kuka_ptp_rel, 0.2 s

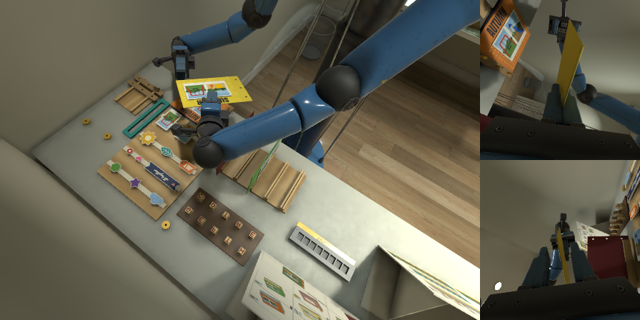R joints 52 6 58 -81 110 -26, 421 -317 192, 59 76 29, 22 20 -96, 36. L joints -24 37 41 69 -106 161, 432 -161 229, -68 -68 -27, -21 -18 96, 6. Torso joints 796. Base. Camera 759 201 788, -38 -26 -89, -69 72 8

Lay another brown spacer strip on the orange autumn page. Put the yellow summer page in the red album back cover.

R: PTP_REL {A1 -0.78, A2 -0.53, A3 1.02, A4 0.48, A5 -0.78, A6 0.40}
L: PTP_REL {A1 -0.01, A2 0.09, A3 -0.19, A4 -0.03, A5 0.04, A6 -0.08}
L: GRIP(0.0)
